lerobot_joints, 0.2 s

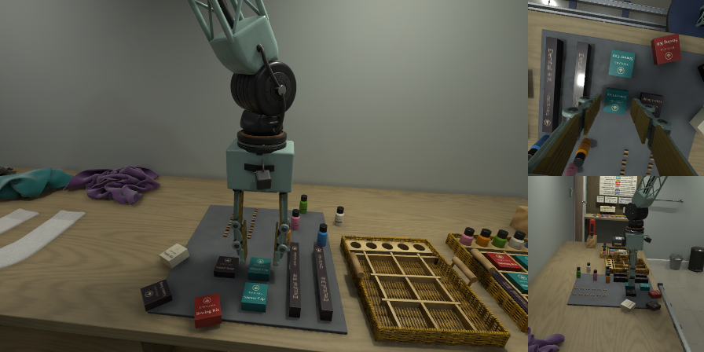R joints 50 35 115 0 30 130, 469 -522 70, 0 0 -100, -1 100 0, 60. Torso joints 59. Base. Camera 7 -571 442, 92 9 -39, 10 -99 2
{"j1.pos": 49.9, "j2.pos": 35.1, "j3.pos": 115.1, "j4.pos": -0.2, "j5.pos": 29.9, "j6.pos": 129.7, "grip.pos": 34, "t1.pos": 59.5, "forward.pos": 0.0, "left.pos": 0.0, "turn_left.pos": 0.0}

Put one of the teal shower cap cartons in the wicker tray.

{"j1.pos": 49.9, "j2.pos": 36.2, "j3.pos": 115.6, "j4.pos": -0.2, "j5.pos": 28.3, "j6.pos": 129.8, "grip.pos": 34, "t1.pos": 59.4, "forward.pos": 0.0, "left.pos": 0.0, "turn_left.pos": 0.0}
